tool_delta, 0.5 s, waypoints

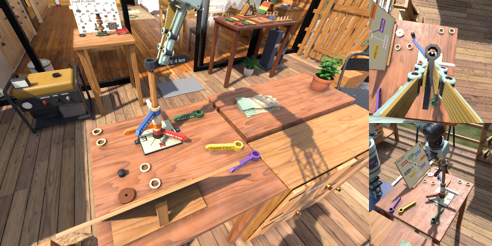R -64 242 596, -31 94 -15, -41 1 91, 13. Base. Camera 617, 2 68 74, 100 -3 0

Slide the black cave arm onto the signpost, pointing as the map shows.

R468501588499499500488 B500500500
